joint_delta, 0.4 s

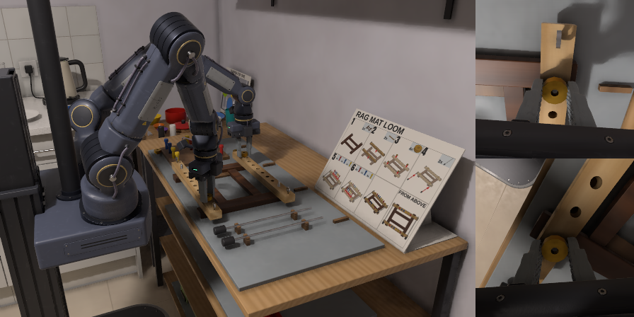R joints -2 29 16 129 -47 39 -70, 335 -133 75, 0 0 -100, 80 60 0, 29. L joints -26 58 -32 74 8 55 90, 576 136 74, 0 0 -100, 100 -3 0, 27. Torso joints 513. Base. Camera -19 -1185 645, 37 85 -38, 92 -40 -1

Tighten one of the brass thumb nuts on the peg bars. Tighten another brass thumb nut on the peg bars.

R397492381501571462962489 L566474622499372498056491 B500500500
